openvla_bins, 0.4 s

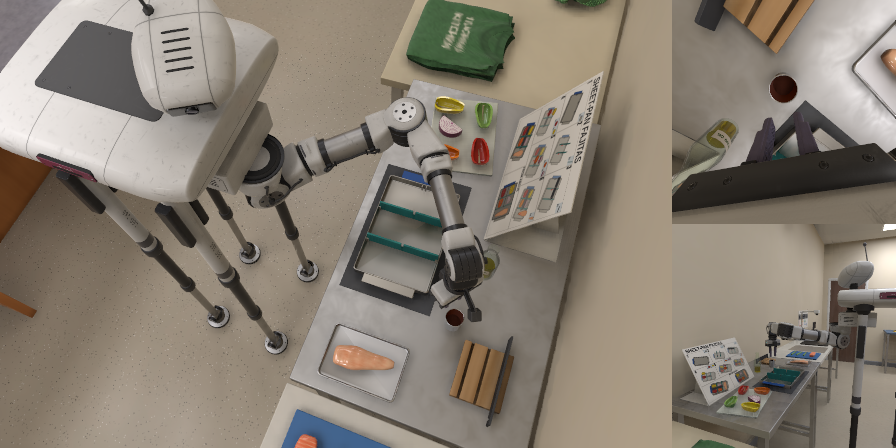R 276 178 1288, 7 43 90, -86 49 -17, 27. Base. Camera 1361, -8 -44 -90

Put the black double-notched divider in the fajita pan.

160 201 87 135 171 217 63 128 128 128
